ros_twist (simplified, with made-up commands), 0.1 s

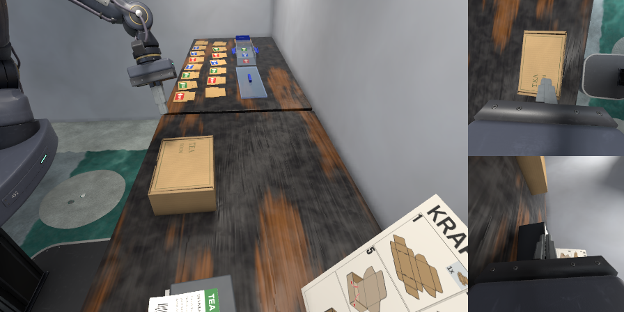R 537 -390 860, 66 75 -9, 14 0 99, 0. L 533 77 991, 16 -41 -90, -98 0 -18, 0. Base. Camera 664 -554 1307, 7 79 -61, 99 -11 -2

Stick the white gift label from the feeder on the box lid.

right_twist: {linear: {x: 0.000, y: 0.000, z: 0.000}, angular: {x: 0.00, y: 0.00, z: 0.00}}
right_gripper: {position: 0.000}
left_twist: {linear: {x: 0.000, y: 0.000, z: 0.000}, angular: {x: 0.00, y: 0.00, z: 0.00}}
left_gripper: {position: 0.000}
cmd_vel: {linear: {x: 0.000, y: 0.000}, angular: {z: 0.00}}
